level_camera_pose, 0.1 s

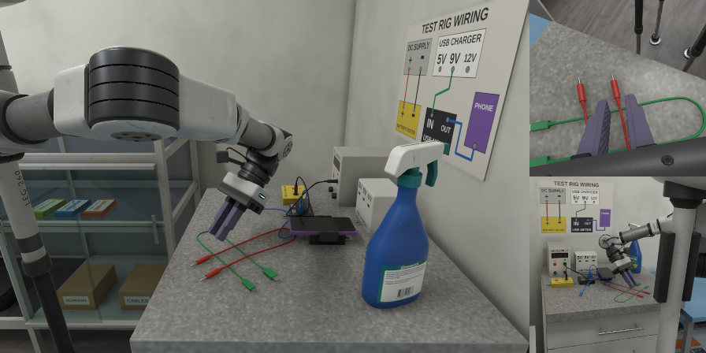R -97 319 557, -53 74 -41, -62 0 79, 19. Base. Camera 373, 0 34 94, 100 0 0
R476580389447574459438500579019 B500500500

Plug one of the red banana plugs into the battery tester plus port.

R473582387448574458437500578019
